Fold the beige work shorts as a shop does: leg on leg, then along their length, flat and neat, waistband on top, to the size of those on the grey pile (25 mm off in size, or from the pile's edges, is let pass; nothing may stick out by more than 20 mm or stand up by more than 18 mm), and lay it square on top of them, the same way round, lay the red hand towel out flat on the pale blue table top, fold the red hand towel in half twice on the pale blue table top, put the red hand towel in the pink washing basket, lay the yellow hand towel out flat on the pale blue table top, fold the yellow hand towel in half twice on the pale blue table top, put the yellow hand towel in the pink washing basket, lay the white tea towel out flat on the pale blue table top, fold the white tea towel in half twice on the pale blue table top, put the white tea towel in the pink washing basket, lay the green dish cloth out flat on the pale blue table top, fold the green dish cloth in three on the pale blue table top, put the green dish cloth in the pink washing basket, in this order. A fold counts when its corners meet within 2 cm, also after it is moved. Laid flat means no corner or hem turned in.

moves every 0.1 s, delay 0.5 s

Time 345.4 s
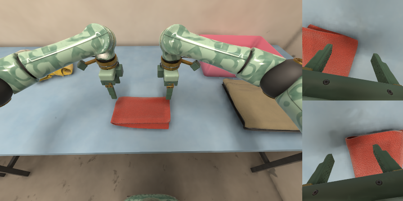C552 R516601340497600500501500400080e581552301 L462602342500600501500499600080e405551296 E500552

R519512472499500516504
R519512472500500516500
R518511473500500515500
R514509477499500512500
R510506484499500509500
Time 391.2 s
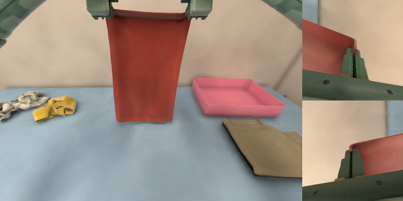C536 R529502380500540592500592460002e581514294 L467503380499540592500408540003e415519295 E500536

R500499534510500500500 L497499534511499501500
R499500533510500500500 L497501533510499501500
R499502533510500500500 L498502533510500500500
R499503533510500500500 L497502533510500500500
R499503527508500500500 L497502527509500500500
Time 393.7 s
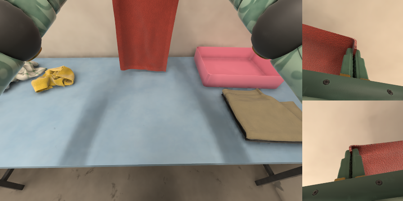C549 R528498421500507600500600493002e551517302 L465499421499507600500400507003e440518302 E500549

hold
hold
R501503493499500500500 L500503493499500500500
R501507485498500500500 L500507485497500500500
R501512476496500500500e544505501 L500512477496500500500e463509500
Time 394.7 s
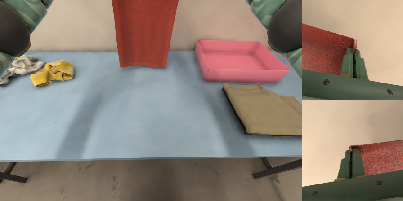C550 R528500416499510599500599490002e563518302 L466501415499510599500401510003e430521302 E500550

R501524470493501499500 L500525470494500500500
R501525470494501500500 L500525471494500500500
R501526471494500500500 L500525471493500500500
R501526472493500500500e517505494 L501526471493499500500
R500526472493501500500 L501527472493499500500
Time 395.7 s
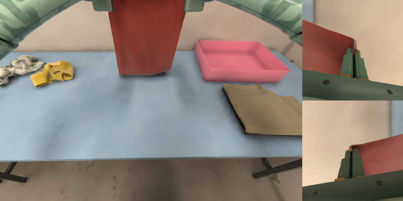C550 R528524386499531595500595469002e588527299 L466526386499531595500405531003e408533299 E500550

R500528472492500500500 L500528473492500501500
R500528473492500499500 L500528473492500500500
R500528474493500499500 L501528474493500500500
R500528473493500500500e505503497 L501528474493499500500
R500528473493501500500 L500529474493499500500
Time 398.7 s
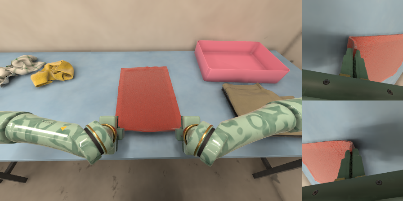C550 R529615304500584554501554416002e599561290 L467616303500584554499446584003e395570284 E500550

hold
R500499498495500500510 L500499499495500500510
R500499497490500500523e503489503 L501499497490500500523
R500500496488500500500 L500498496488500499500
R500500496488500500513 L500498495488500499513
R500499495488500500500 L500499495488500500500
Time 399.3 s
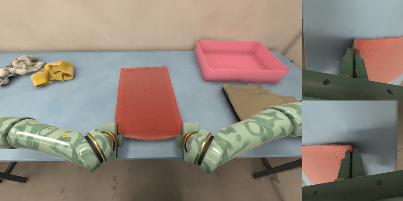C550 R529617301500585553501553415002e598563290 L466618301500585553499447585003e395571283 E500550

R500499495489500500513 L501500495489500500513
R500500494489500500500 L501500494489500500500
R500500494489500500513 L500499494489499500513
R501500493489500500500 L500499493489500499500
R501500493490500500500 L500500493490500499500
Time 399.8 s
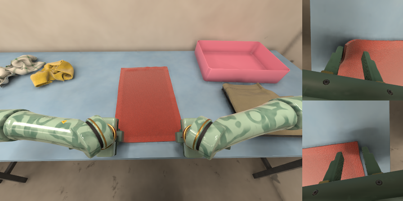C550 R529616299500594535501535406039e600558291 L466617299500594535500465594039e394566285 E500550

R500500495494500500500 L500500495494500500500
hold
R500499500
L500499500500500500500
hold
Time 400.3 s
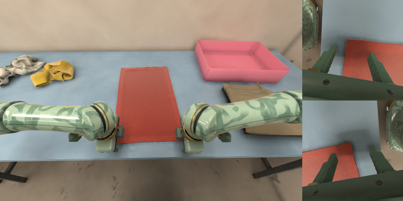C550 R529616296499598517501517402064e601556291 L467617296500598518499482598065e394564286 E500550

R500498500 L500498500500500500497
R500490500498500500500 L500489500498500500497
R500479502496500500495 L500479502496500500500
R500471507495500499500 L500471507494500500500
R499469512494500499500 L500468512493500499495
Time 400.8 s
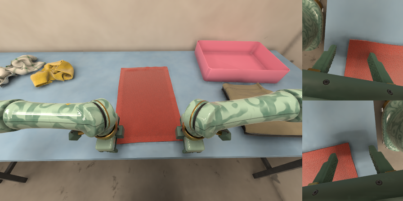C550 R529616296500599514501514401064e601556291 L467617296500599514499486599065e394563286 E500550

R499474520494500500497 L500472519495500499500
R499481528496500500495 L500480527497500500497
R500486536498500500500 L500486536497500500500
R500488543498500499497 L500488543
R500491546 L499490546499500500500
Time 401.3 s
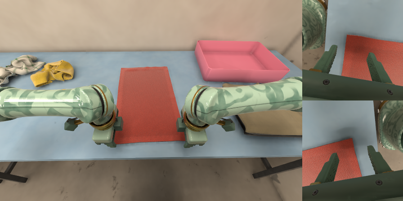C550 R529607298500600508501508400059e601549292 L466608298500600508499492600057e394557289 E500550

R499493547499500500500 L499493547499500500496
R500496546499500500500 L500496546499500500500
R500499544 L500499544499500500500
R500504542500500500500 L500503542
R499508542 L500507542e523511508
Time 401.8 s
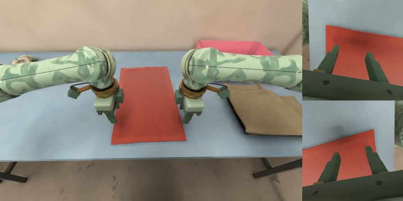C550 R528597319501600501501501400051e597542296 L466599318500600501499499600054e398549293 E500550

R499512541 L499512541
R499514539 L499515540
R500514532 L500514532
R500511523 L500512523
R500506512 L500507512
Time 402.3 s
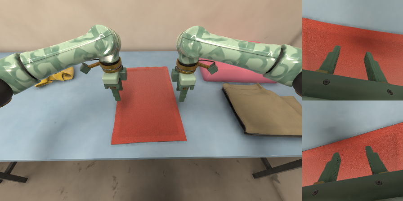C550 R528598342500600499501499400051e586544300 L467599342500600499499501600050e409550298 E500550

hold
L500500500501500500500
hold
hold
R490513503500498500500 L493513497500498500500
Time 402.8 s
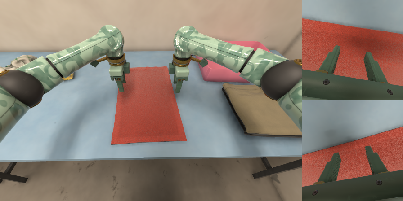C550 R527604357500600499501499400051e575548303 L467605357500600499499501600050e420554301 E500550

R481527507500496500500 L486527495500496500500
R483535506500496499500 L487536496500496500500
R492534502 L494534498501497500500
R499522499500499500500 L500521499501498501500
L501507499
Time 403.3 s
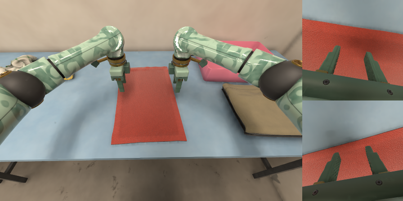C550 R526606358500600500502500400051e573549303 L465607357500600500498500600050e419555301 E500550

L500500499500500500500
hold
R500500500
hold
hold
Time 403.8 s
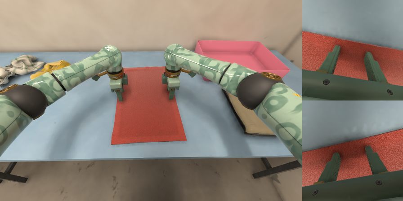C550 R522619360500600499506499400051e565556303 L462620356499600500494500600050e418562298 E500550

hold
L500500500
R500501499 L500501500
R500502499 L500503499
R500503499 L500503499
R500503500500500500497 L500503499
R500503500500500500508
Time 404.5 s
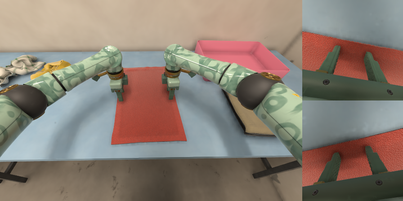C550 R522619360500600500506500400051e565557303 L462620356500600500494500600050e418562298 E500550

R500503499
hold
L500503499
hold
hold
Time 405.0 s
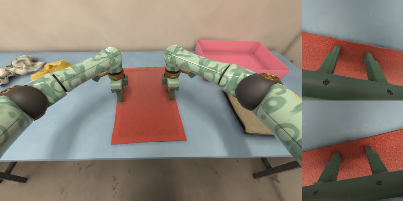C550 R522620360500600500506500400049e565557303 L462621356500600500494500600050e418563299 E500550

hold
R500503499 L500502499
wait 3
R500503499500500500500 L500503499499500500500
R500503500501500500500 L500503499498500500500
L500502499
hold
R500503499500500500496 L500503499499500500495
hold
hold
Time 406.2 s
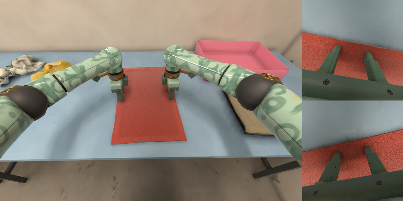C550 R522620360500600501506501400049e565557303 L462621356500600500494500600050e419563299 E500550

R500503500
R500503500500500500495 L500502499499500500496
hold
L500503499
hold
R500502500500500500496 L500503499500500500495
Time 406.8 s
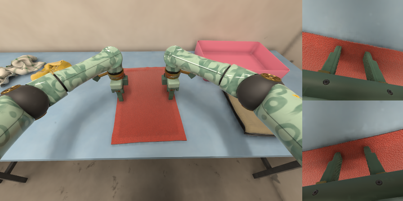C550 R522620360500600501506501400046e566557303 L462621356500600499494501600046e419563299 E500550

R500503500
hold
hold
R500503500500500500495 L499503499499500500496
hold
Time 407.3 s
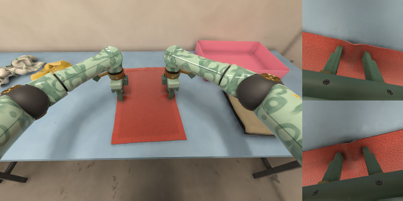C550 R522620360500600501506501400037e566557303 L463621356500600499494501600037e419563299 E500550

hold
hold
R500503499500500500496 L500503499499500500495
hold
hold
hold
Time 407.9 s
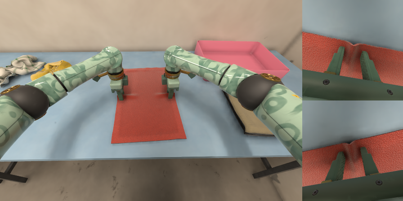C550 R522620360500600501506501400033e566557303 L462621356500600499494501600034e419563299 E500550

R500503500500500500496 L499502499500499500496
hold
R500503500500500500497 L499503500
hold
R500503499500500500497 L500503500499500500496
hold
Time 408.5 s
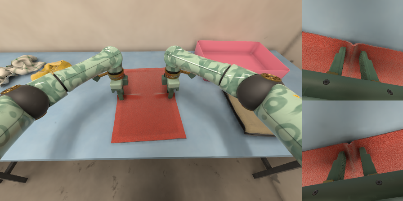C550 R522620360500600501506501400025e566557303 L463621356500600499494501600025e419563299 E500550

hold
hold
R500504500500500500496 L500503499500500500495
hold
R500503500
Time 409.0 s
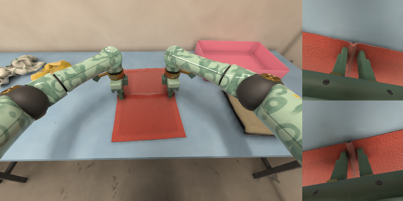C550 R522620360500600502506502400020e566557303 L462621356500600499493501600021e419563299 E500550

hold
R500503500500500500496 L499503499499500500496
hold
hold
L500503500
R501503499500500500496 L500503500500500500496
